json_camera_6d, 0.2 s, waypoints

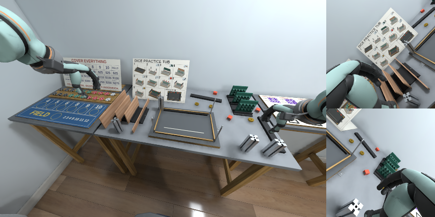R 386 60 399, 3 75 67, 27 -65 71, 43, tips 13 12 104, 18 68 105, 4 68 106. L -247 -60 372, 4 74 67, -20 66 -72, 40, tips 13 -13 104, 20 -66 105, 5 -65 105. Base. Camera 519, -3 -75 -66
{"right": {"position": [0.386, 0.060, 0.399], "rotation": [-0.963, -0.159, 0.217, 0.267, -0.648, 0.713], "gripper": 0.043, "thumb": [0.013, 0.012, 0.104], "index": [0.018, 0.068, 0.105], "middle": [0.004, 0.068, 0.106]}, "left": {"position": [-0.247, -0.060, 0.372], "rotation": [0.979, 0.110, -0.174, -0.203, 0.661, -0.723], "gripper": 0.040, "thumb": [0.013, -0.013, 0.104], "index": [0.020, -0.066, 0.105], "middle": [0.005, -0.065, 0.105]}, "base": [0.000, 0.000, 0.000]}

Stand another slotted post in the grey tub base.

{"right": {"position": [0.388, 0.058, 0.406], "rotation": [-0.963, -0.159, 0.216, 0.267, -0.642, 0.718], "gripper": 0.044, "thumb": [0.013, 0.011, 0.104], "index": [0.018, 0.068, 0.105], "middle": [0.004, 0.068, 0.106]}, "left": {"position": [-0.245, -0.063, 0.379], "rotation": [0.979, 0.111, -0.174, -0.203, 0.655, -0.728], "gripper": 0.040, "thumb": [0.013, -0.013, 0.104], "index": [0.020, -0.066, 0.105], "middle": [0.005, -0.065, 0.105]}, "base": [0.001, 0.000, -0.001]}
